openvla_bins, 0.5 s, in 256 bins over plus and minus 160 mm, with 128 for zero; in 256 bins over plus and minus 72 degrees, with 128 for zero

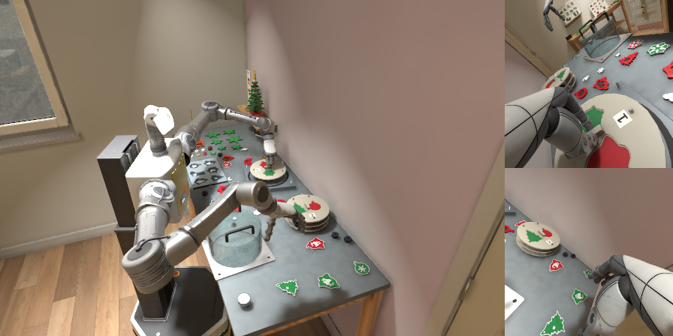R 104 216 1098, 3 85 52, 92 -24 33, 104, tips 9 -10 133, 25 112 135, 6 113 135, -11 113 131. L 91 -12 1836, 3 86 51, -15 -50 86, 0, tips 17 -40 133, 18 -62 135, 7 -48 68, -11 -46 60. Base. Camera 1845, -3 -85 -52

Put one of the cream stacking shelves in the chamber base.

128 128 128 128 128 128 255 128 128 128 128 128 128 128 128 128 128 128 128 129 139 134 124 128 128 0 128 128 128 128 128 128 128 128 128 128 128 128 128 128 128
